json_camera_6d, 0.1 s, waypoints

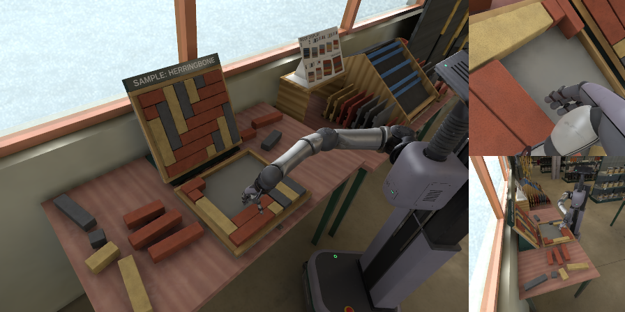R 72 195 1074, 13 86 49, -66 -29 69, 74, tips 12 -4 105, 18 83 105, 3 83 105, -11 82 102. Base. Camera 1720, 6 -75 -66
{"arm": {"position": [0.072, 0.195, 1.074], "rotation": [-0.736, 0.417, -0.533, -0.663, -0.289, 0.690], "gripper": 0.074, "thumb": [0.012, -0.004, 0.105], "index": [0.018, 0.083, 0.105], "middle": [0.003, 0.083, 0.105], "ring": [-0.011, 0.082, 0.102]}, "base": [0.000, 0.000, 0.000]}

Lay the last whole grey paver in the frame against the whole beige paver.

{"arm": {"position": [0.068, 0.163, 1.073], "rotation": [-0.661, 0.471, -0.585, -0.745, -0.313, 0.590], "gripper": 0.075, "thumb": [0.013, -0.004, 0.105], "index": [0.018, 0.083, 0.105], "middle": [0.003, 0.082, 0.105], "ring": [-0.011, 0.082, 0.102]}, "base": [0.000, 0.000, 0.000]}
